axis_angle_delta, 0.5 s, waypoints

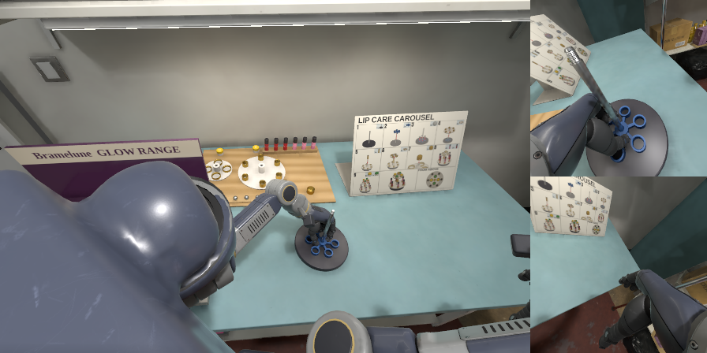R 480 -116 275, 0 0 -100, 100 0 0, 96, tips 15 -12 123, 21 106 124, 4 106 125, -13 107 122, -28 104 102. L 449 224 32, -10 -32 -94, -94 34 -1, 13, tips 15 -27 125, 16 -65 125, 7 -45 62, -10 -43 56, -22 -42 51. Base. Head 51 46. Camera 84 64 685, 44 54 -72, 77 -63 0

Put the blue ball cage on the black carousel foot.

right rotation: 0.72 -0.69 0.02 0.1
left position: 0.1 0.0 0.0; rotation: 0.99 0.00 0.13 0.1; gripper: 1.6; thumb: 0.0 0.3 0.0; index: 0.0 -0.3 0.0; middle: 0.0 0.0 0.0; ring: 0.0 -0.1 0.0; little: 0.1 0.0 0.0
base: 0.0 0.0 0.0
